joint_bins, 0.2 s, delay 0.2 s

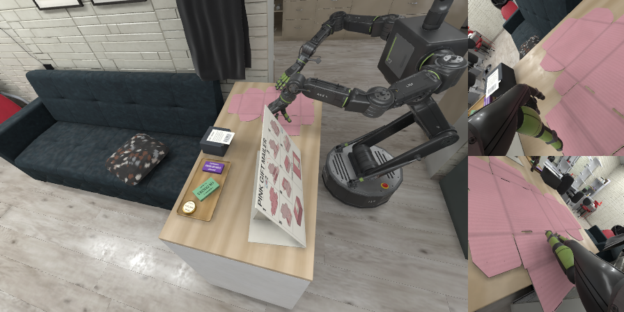R joints 85 54 -96 103 65 -43 29, 538 -185 -17, 6 3 -100, 86 51 7, 30, tips 55 104 75, 27 144 97, 4 154 102, -18 145 98, -40 121 88. L joints 86 26 -72 52 74 -74 7, 665 209 61, -17 6 -98, -94 30 18, 62, tips 16 5 124, 15 -99 125, 6 -44 75, -10 -40 66, -21 -39 60. Torso joints 364. Base. Camera 768 1011 761, 12 -65 -75, -99 -2 -13

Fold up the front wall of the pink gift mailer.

128 128 128 128 128 128 128 70 128 128 128 128 128 128 128 129 127 128 128 128 128 128 128 123 129 128 129 126 133 128 142 128 128 128 128 128 127 128 128 128 128 128 129 128 128 128 128 128 128 128
